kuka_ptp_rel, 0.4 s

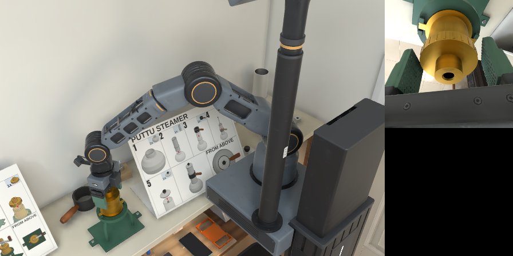R joints -61 44 82 1 55 -149, 317 470 165, -1 0 -100, 50 -86 0, 78. Torso joints 573. Base. Camera -506 782 1040, 63 -50 -60, -63 -77 -2

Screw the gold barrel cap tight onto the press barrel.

PTP_REL {A1 -0.06, A2 -0.11, A3 0.26, A4 -0.03, A5 -0.31, A6 -9.96}
GRIP(37.6)
